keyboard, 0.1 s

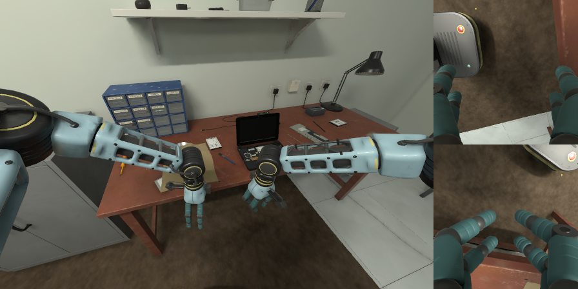R 148 519 294, 0 100 0, -87 0 -49, 21, tips 19 -19 131, 19 18 131, -19 18 131, -19 -18 131. L -67 509 274, 0 100 0, 7 0 100, 112, tips 19 66 131, 19 -66 131, -19 -66 131, -19 66 131. Base. Camera 581, 0 63 77, 100 0 0

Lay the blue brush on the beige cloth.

L> s1 B 9 -3 0.7
